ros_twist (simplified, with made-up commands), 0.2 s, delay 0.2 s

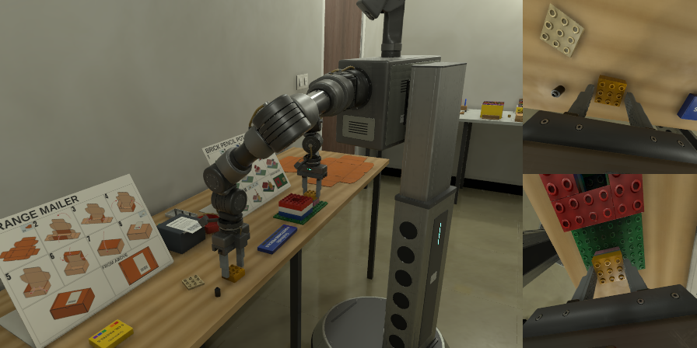R 303 89 52, 1 0 -100, 97 24 1, 46. L 134 639 29, 0 0 -100, 19 -98 0, 56. Base. Camera -629 1229 633, 69 -64 -32, -69 -73 -3

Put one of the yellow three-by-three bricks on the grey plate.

right_twist: {linear: {x: 0.000, y: 0.000, z: 0.000}, angular: {x: 0.00, y: 0.00, z: 0.00}}
right_gripper: {position: 0.037}
left_twist: {linear: {x: 0.000, y: 0.000, z: 0.000}, angular: {x: 0.00, y: 0.00, z: 0.00}}
left_gripper: {position: 0.056}
cmd_vel: {linear: {x: 0.000, y: 0.000}, angular: {z: 0.00}}
